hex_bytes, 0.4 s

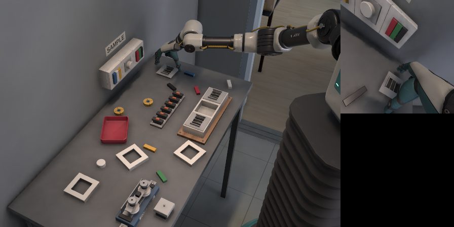R -8 990 1378, 0 100 -1, -87 0 49, 96, tips 15 -13 123, 24 106 124, 6 106 125, -10 40 66, -21 39 60. Base. Camera 1042, 0 68 73, 100 0 0

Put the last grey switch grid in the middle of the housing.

79E87487E8087FC805000800800800800800800800800800800800800800800800800800800
